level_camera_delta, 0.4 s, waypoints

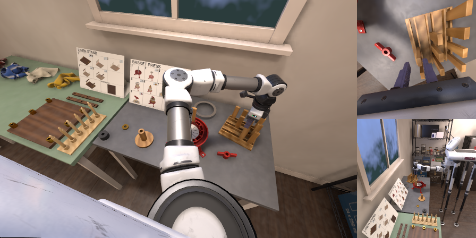R 347 524 406, -1 100 -1, 59 1 81, 30. Base. Camera 693, 0 77 64, 100 0 0

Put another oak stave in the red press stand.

R512511497500500499500 B500500500
